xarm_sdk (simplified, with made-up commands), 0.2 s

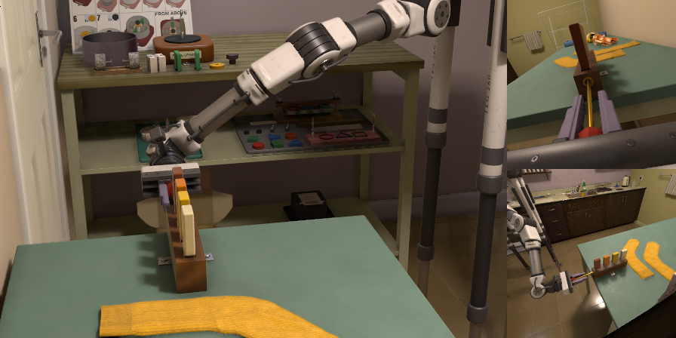R 849 405 871, 0 100 -9, 100 0 -1, 20. Base. Camera 925 1741 1445, -15 -92 -36, -99 17 -2
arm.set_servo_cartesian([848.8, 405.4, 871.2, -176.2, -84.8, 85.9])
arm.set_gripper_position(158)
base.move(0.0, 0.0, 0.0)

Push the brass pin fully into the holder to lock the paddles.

arm.set_servo_cartesian([845.7, 437.4, 872.2, -177.5, -84.7, 87.4])
arm.set_gripper_position(0)
